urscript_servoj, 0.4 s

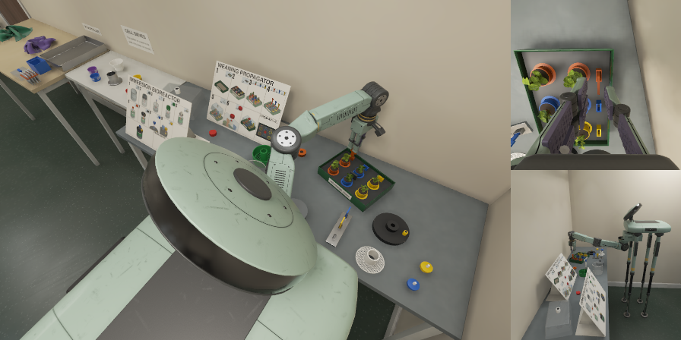R joints -31 106 92 61 75 96 79, 864 -7 926, 0 0 -100, 94 -34 0, 24. Torso joints 605. Base. Camera 17 -138 1736, 49 39 -78, 57 -82 -5
servoj([-0.5405, 1.8552, 1.6016, 1.0733, 1.3087, 1.6790, 1.3727])
rq_move(205)
set_torso([0.605])
set_base([0.000, 0.000, 0.0000])

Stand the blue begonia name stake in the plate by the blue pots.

servoj([-0.6615, 1.8843, 1.5300, 1.3544, 1.2773, 1.6726, 1.4446])
rq_move(204)
